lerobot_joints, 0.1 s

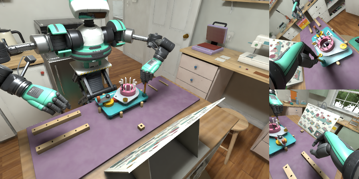R joints 106 79 -94 89 132 -55 -23, 524 -331 179, -2 47 -88, 88 43 21, 3, tips 15 34 124, 16 60 125, 6 43 74, -10 40 66, -21 39 59. L joints 91 38 -72 80 112 -78 -48, 528 85 152, -2 -3 -100, -2 100 -3, 0, tips 15 -38 124, 16 -56 125, 7 -45 63, -10 -43 56, -22 -42 51. Torso joints 229. Base. Camera 1005 -380 558, -64 52 -57, 61 79 4
{"right_j1.pos": 105.8, "right_j2.pos": 79.5, "right_j3.pos": -94.5, "right_j4.pos": 89.0, "right_j5.pos": 132.5, "right_j6.pos": -55.1, "right_j7.pos": -22.6, "right_grip.pos": 3, "right_thumb_x.pos": 15.1, "right_thumb_y.pos": 34.2, "right_thumb_z.pos": 124.2, "right_index_x.pos": 15.9, "right_index_y.pos": 60.3, "right_index_z.pos": 125.0, "right_middle_x.pos": 6.5, "right_middle_y.pos": 43.3, "right_middle_z.pos": 74.2, "right_ring_x.pos": -9.6, "right_ring_y.pos": 40.1, "right_ring_z.pos": 65.7, "right_little_x.pos": -21.0, "right_little_y.pos": 39.0, "right_little_z.pos": 59.4, "left_j1.pos": 91.1, "left_j2.pos": 38.0, "left_j3.pos": -71.7, "left_j4.pos": 79.8, "left_j5.pos": 111.7, "left_j6.pos": -77.7, "left_j7.pos": -48.0, "left_grip.pos": 0, "left_thumb_x.pos": 15.4, "left_thumb_y.pos": -37.6, "left_thumb_z.pos": 124.1, "left_index_x.pos": 16.4, "left_index_y.pos": -55.7, "left_index_z.pos": 125.2, "left_middle_x.pos": 6.5, "left_middle_y.pos": -45.3, "left_middle_z.pos": 62.6, "left_ring_x.pos": -10.2, "left_ring_y.pos": -43.1, "left_ring_z.pos": 56.0, "left_little_x.pos": -22.0, "left_little_y.pos": -42.2, "left_little_z.pos": 50.8, "t1.pos": 229.0, "forward.pos": 0.0, "left.pos": 0.0, "turn_left.pos": 0.0}

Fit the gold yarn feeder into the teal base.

{"right_j1.pos": 105.8, "right_j2.pos": 79.5, "right_j3.pos": -94.5, "right_j4.pos": 89.0, "right_j5.pos": 132.5, "right_j6.pos": -55.1, "right_j7.pos": -22.6, "right_grip.pos": 3, "right_thumb_x.pos": 15.2, "right_thumb_y.pos": 34.3, "right_thumb_z.pos": 124.2, "right_index_x.pos": 15.8, "right_index_y.pos": 60.8, "right_index_z.pos": 125.1, "right_middle_x.pos": 6.4, "right_middle_y.pos": 43.2, "right_middle_z.pos": 74.2, "right_ring_x.pos": -9.7, "right_ring_y.pos": 40.1, "right_ring_z.pos": 65.2, "right_little_x.pos": -20.8, "right_little_y.pos": 38.8, "right_little_z.pos": 59.4, "left_j1.pos": 90.7, "left_j2.pos": 38.2, "left_j3.pos": -71.8, "left_j4.pos": 80.1, "left_j5.pos": 111.6, "left_j6.pos": -77.4, "left_j7.pos": -48.0, "left_grip.pos": 0, "left_thumb_x.pos": 17.0, "left_thumb_y.pos": -48.7, "left_thumb_z.pos": 120.5, "left_index_x.pos": 17.9, "left_index_y.pos": -45.4, "left_index_z.pos": 121.2, "left_middle_x.pos": 6.5, "left_middle_y.pos": -45.3, "left_middle_z.pos": 62.5, "left_ring_x.pos": -10.6, "left_ring_y.pos": -42.6, "left_ring_z.pos": 55.8, "left_little_x.pos": -21.5, "left_little_y.pos": -41.8, "left_little_z.pos": 50.9, "t1.pos": 229.0, "forward.pos": 0.0, "left.pos": 0.0, "turn_left.pos": 0.0}
